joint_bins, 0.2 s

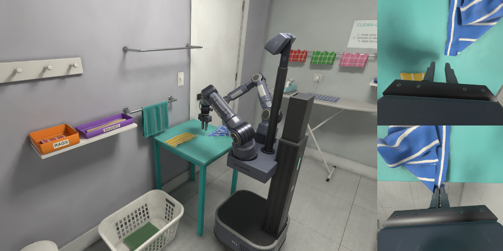R joints 23 44 21 94 -46 52 -73, 501 -276 41, 0 0 -100, 99 11 0, 2. L joints -19 64 13 70 -34 62 -46, 536 -40 64, 0 0 -100, -100 4 0, 25. Torso joints 440. Base. Camera -467 1231 796, 62 -67 -40, -73 -68 1

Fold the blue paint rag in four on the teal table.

128 128 128 128 128 128 128 8 124 132 127 131 126 121 133 57 128 128 128 128
